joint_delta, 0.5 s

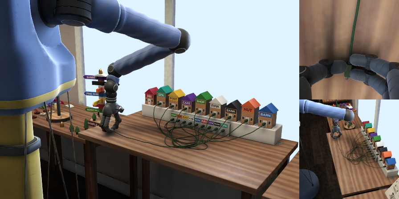R joints 73 36 -109 108 -64 -22 -2, 605 -141 10, 1 4 -100, -94 33 1, 4, tips 0 -15 158, 15 10 159, -15 12 160. Torso joints 886. Base. Camera -1038 -843 649, 93 27 -25, 28 -96 0

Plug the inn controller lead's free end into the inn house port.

R545531535490455554645496t500516490i500488494m500485492 T501 B500500500
